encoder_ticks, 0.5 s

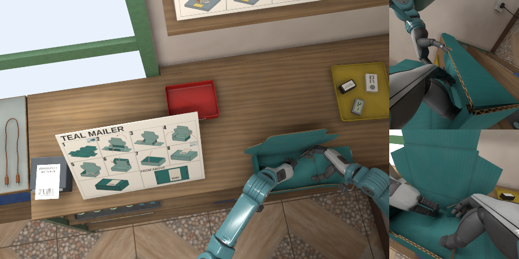R joints 39 22 -30 106 35 -68 50, 562 -70 843, 0 57 -82, 100 0 0, 61, tips 15 8 124, 21 84 125, 4 85 125. L joints 50 19 -41 94 49 -64 -52, 585 45 817, 49 0 -87, -8 100 -5, 73, tips 11 -3 124, 19 -91 126, 4 -90 125. Torso joints 229. Base. Camera 322 363 2196, 30 -4 -95, -16 -99 0
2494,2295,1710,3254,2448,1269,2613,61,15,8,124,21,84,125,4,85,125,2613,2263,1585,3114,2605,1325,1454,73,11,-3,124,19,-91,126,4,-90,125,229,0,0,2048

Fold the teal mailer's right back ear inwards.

2480,2321,1728,3278,2469,1266,2606,62,15,9,124,21,85,125,4,86,125,2610,2260,1581,3093,2607,1332,1443,72,15,-4,124,21,-91,126,4,-92,125,228,0,0,2048
